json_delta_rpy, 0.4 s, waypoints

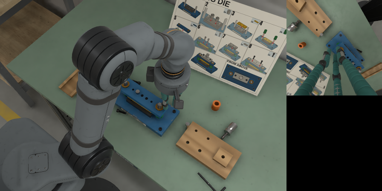R 480 -147 143, 0 1 -100, -100 1 0, 21. Camera 111 -365 970, 36 32 -88, 61 -79 -4

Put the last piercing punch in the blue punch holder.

{"arm": {"position": {"x": 8.7, "y": -79.6, "z": -52.0}, "rotation": {"roll": -1.0, "pitch": 0.1, "yaw": 0.1}}}
